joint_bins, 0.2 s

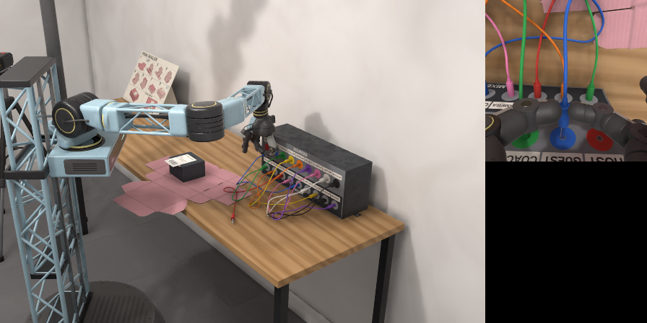R joints 30 84 86 102 -89 78 -53, 724 242 138, 10 9 -99, -59 81 1, 6, tips 0 -17 158, 30 94 176, 0 12 161, -30 94 176. Torso joints 560. Base. Camera 611 -1929 1112, 1 91 -42, 100 -1 0

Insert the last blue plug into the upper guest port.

126 128 128 125 129 128 127 0 128 128 128 128 128 128 128 128 128 128 128 128 128 128 128 128
